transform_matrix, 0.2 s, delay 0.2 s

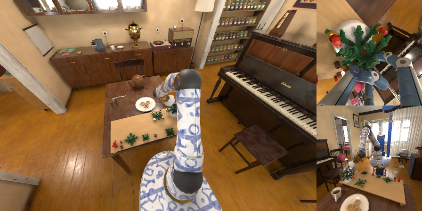R 551 -195 141, 14 -64 -76, 20 -73 65, 40, tips 0 28 102, 25 13 146, -25 13 147. Base. Head -18 47. Camera 16 126 777, 65 -21 -73, -31 -95 0
matrix: 0.971 0.195 0.140 0.551 0.239 -0.733 -0.637 -0.195 -0.022 0.651 -0.758 0.141; gripper: 0.040; thumb: 0.000 0.028 0.102; index: 0.025 0.013 0.146; middle: -0.025 0.013 0.147
base: 0.000 0.000 0.000
head: -0.313 0.820

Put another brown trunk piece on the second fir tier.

matrix: 0.971 0.195 0.140 0.550 0.239 -0.733 -0.637 -0.195 -0.022 0.652 -0.758 0.141; gripper: 0.037; index: 0.022 0.012 0.146; middle: -0.022 0.012 0.147
